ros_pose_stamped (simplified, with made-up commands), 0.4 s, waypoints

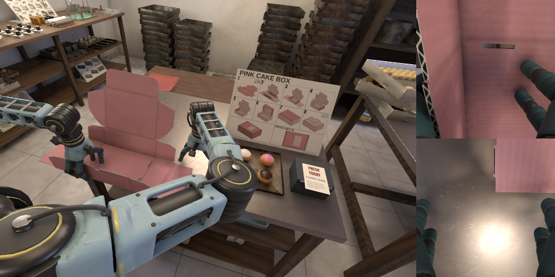R 549 -289 880, 1 1 -100, 2 100 1, 112, tips 18 -66 131, 19 66 131, -19 66 131, -19 -67 131. L 398 71 865, 3 0 -100, 100 1 3, 64, tips 19 44 131, 19 -36 131, -19 -37 131, -19 42 131. Base. Camera 44 -417 1447, 74 15 -66, 26 -96 8
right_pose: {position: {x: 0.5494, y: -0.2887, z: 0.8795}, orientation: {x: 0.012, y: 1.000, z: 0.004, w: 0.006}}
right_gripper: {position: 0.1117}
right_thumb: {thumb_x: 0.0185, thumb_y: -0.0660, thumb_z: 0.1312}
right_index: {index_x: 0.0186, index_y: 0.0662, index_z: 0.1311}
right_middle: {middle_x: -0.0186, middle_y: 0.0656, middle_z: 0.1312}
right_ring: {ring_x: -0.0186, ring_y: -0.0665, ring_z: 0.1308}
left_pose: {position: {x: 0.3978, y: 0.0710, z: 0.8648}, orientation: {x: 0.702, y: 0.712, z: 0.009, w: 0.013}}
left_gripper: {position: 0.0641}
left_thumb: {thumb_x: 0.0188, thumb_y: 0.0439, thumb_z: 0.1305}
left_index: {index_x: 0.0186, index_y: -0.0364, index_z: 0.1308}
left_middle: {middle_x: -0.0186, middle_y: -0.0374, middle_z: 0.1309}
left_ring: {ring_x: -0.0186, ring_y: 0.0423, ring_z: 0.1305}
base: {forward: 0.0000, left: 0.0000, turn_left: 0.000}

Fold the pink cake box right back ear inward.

right_pose: {position: {x: 0.5725, y: -0.2531, z: 0.8773}, orientation: {x: 0.012, y: 1.000, z: 0.000, w: 0.001}}
right_thumb: {thumb_x: 0.0185, thumb_y: -0.0653, thumb_z: 0.1312}
right_index: {index_x: 0.0186, index_y: 0.0661, index_z: 0.1312}
right_middle: {middle_x: -0.0186, middle_y: 0.0657, middle_z: 0.1311}
right_ring: {ring_x: -0.0186, ring_y: -0.0664, ring_z: 0.1309}
left_pose: {position: {x: 0.3951, y: 0.0719, z: 0.8586}, orientation: {x: 0.702, y: 0.712, z: -0.001, w: 0.002}}
left_gripper: {position: 0.0503}
left_thumb: {thumb_x: 0.0188, thumb_y: 0.0387, thumb_z: 0.1307}
left_index: {index_x: 0.0186, index_y: -0.0377, index_z: 0.1308}
left_middle: {middle_x: -0.0186, middle_y: -0.0388, middle_z: 0.1309}
left_ring: {ring_x: -0.0186, ring_y: 0.0385, ring_z: 0.1307}
base: {forward: -0.0001, left: 0.0000, turn_left: 0.000}
